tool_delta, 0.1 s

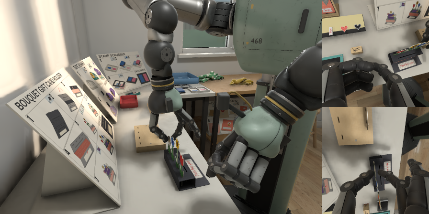R 21 265 469, 11 99 3, 97 -11 22, 8, tips 0 -12 145, 23 81 144, 0 13 146, -23 80 144. L 99 236 285, -58 81 6, 10 0 100, 0, tips 0 0 145, 23 -11 108, 0 -12 108, -23 -11 108. Base. Camera 355, 0 35 94, 100 1 0

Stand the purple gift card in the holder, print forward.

R510502479500500500515t500492500i500516490m500506500r500514492 L500500500t500500500i500500500m500500500r500500500 B500500500
